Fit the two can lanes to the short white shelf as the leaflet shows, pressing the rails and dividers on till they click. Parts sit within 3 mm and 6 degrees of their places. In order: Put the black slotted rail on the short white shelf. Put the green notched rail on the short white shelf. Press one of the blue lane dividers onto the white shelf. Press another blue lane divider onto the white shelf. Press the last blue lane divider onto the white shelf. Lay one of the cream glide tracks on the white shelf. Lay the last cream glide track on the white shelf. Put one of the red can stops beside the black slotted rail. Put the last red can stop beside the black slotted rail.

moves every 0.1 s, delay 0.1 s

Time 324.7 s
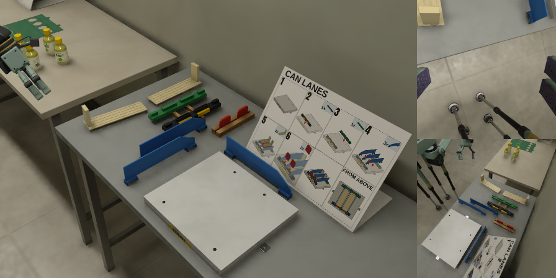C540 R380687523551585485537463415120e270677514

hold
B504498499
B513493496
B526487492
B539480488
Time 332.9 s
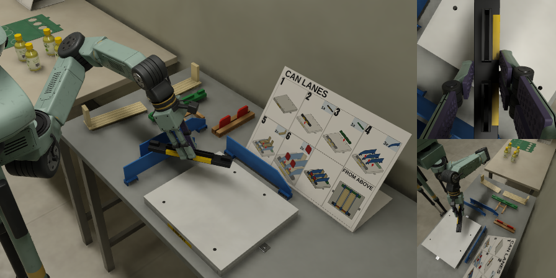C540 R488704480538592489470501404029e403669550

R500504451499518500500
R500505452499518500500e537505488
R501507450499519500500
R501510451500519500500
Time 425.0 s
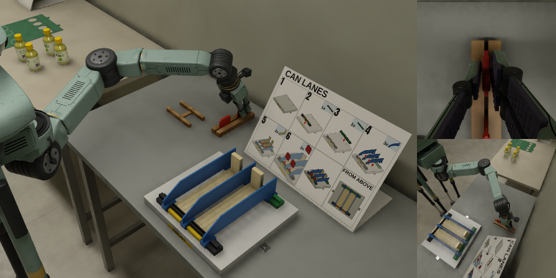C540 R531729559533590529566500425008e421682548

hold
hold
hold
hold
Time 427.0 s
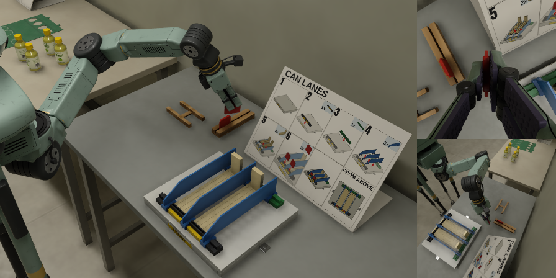C540 R518692516543589516519508402006e416668546

R485500445502519501500
R485501446502519501500
R485501446502519501500
R485501446502519500500e514501495
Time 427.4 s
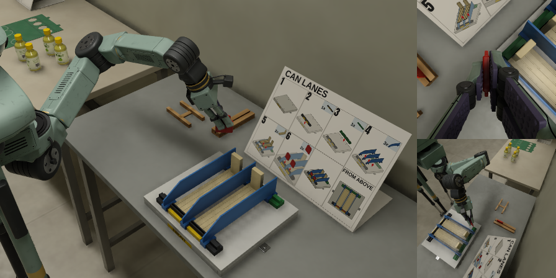C540 R511692492545589507491513401006e418666544

R484501444502519500500e517501493
R484501445502519500500
R485502445502519499500
R485503445501519499500
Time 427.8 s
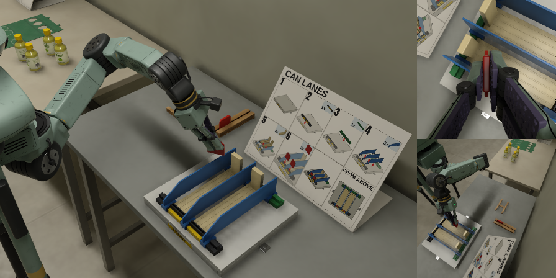C540 R504692469546589498465516408006e425666541

R484505446502519499500
R484508447502519499500
R485513447501518499500
R486517450501517499500e526505483
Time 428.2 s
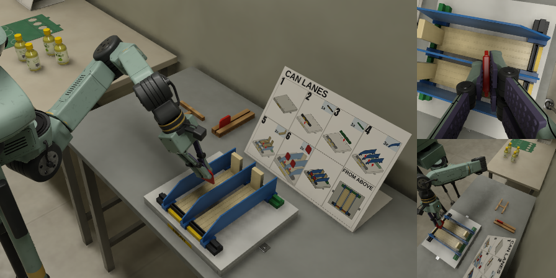C540 R497695446546588488441520422006e433664535

R488526458501515499500
R491533468501511499500
R494532481500507499500
R497524493
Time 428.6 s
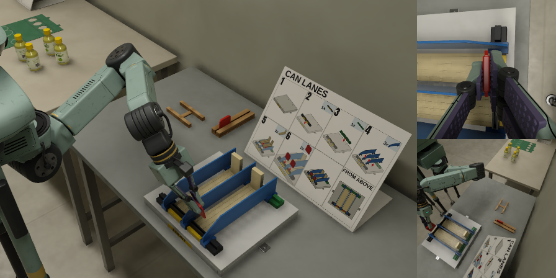C540 R493707429544588481427523435006e443666528

R500513500
hold
R500501501
hold
hold
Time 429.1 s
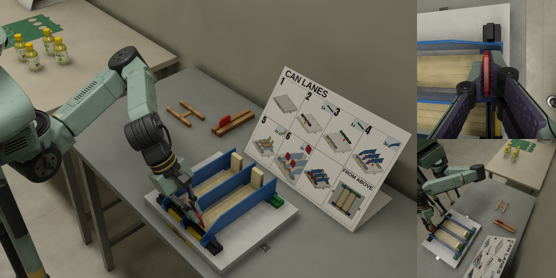C540 R492712429545587480427523436006e444669528

R500504500
R500507500
R501509500
R501509500
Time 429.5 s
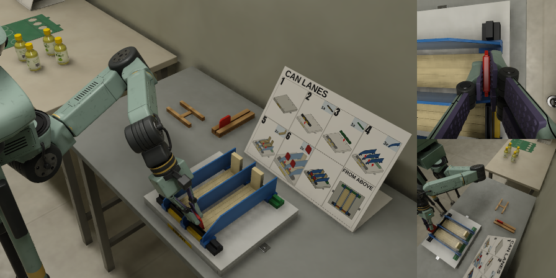C540 R492714429545587480427523436006e444670529

R500507500
R499504500
R499502500
R498501499
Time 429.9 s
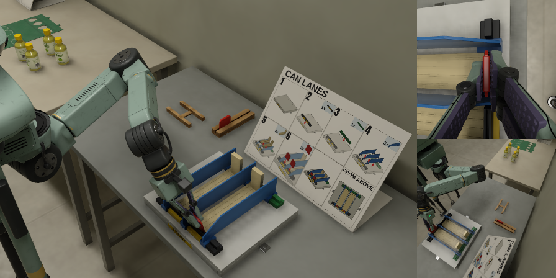C540 R492716429545587480427523436006e445671529

R497502498
R498502498499500501500
R500501499495500505500
R503502501491500510500
